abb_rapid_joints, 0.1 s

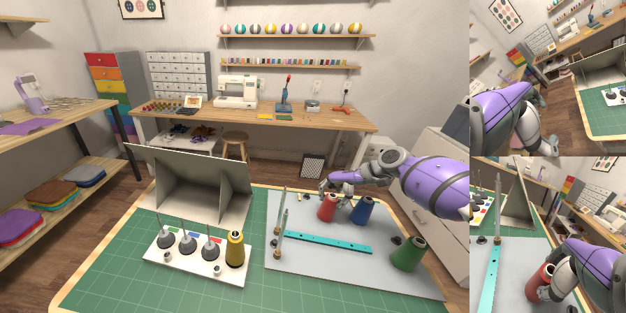R joints 77 61 -53 58 107 -61 -45, 555 -426 92, -8 15 -98, 87 49 0, 37, tips 15 20 124, 24 72 125, 6 72 125, -10 40 64. L joints 152 88 -84 108 92 -96 20, 401 418 441, 0 0 -100, -100 0 0, 40, tips 15 -9 116, 15 -84 116, 7 -43 74, -10 -40 66. Torso joints 436. Base. Camera 172 -17 560, 83 -16 -54, -19 -98 0
T_ROB_R: MoveAbsJ [76.9,60.6,-52.8,57.7,106.8,-60.6,-45.0], vmax, fine, tool0;
T_ROB_R: g_MoveTo 36.9;
T_ROB_R: Set_thumb [15.4,20.1,123.9];
T_ROB_R: Set_index [23.9,71.9,125.4];
T_ROB_R: Set_middle [6.1,72.2,125.2];
T_ROB_R: Set_ring [-9.8,40.5,63.7];
T_ROB_L: MoveAbsJ [152.1,88.5,-83.9,108.3,91.9,-95.6,20.1], vmax, fine, tool0;
T_ROB_L: g_MoveTo 39.6;
T_ROB_L: Set_thumb [14.9,-9.4,115.6];
T_ROB_L: Set_index [15.0,-84.5,116.2];
T_ROB_L: Set_middle [6.6,-43.4,74.2];
T_ROB_L: Set_ring [-10.3,-40.0,65.9];
Set_torso [436.0];
Set_base [0.0,0.0,0.0];

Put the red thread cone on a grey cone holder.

T_ROB_R: MoveAbsJ [76.9,60.6,-52.8,57.6,106.8,-60.5,-45.0], vmax, fine, tool0;
T_ROB_R: g_MoveTo 21.9;
T_ROB_R: Set_thumb [17.7,47.2,116.7];
T_ROB_R: Set_index [21.8,58.1,121.8];
T_ROB_R: Set_middle [5.8,57.5,120.3];
T_ROB_R: Set_ring [-9.8,40.4,60.8];
T_ROB_L: g_MoveTo 39.3;
T_ROB_L: Set_thumb [15.2,-9.2,115.0];
T_ROB_L: Set_index [15.0,-84.6,116.3];
T_ROB_L: Set_middle [6.6,-43.4,74.3];
T_ROB_L: Set_ring [-10.3,-39.9,65.4];
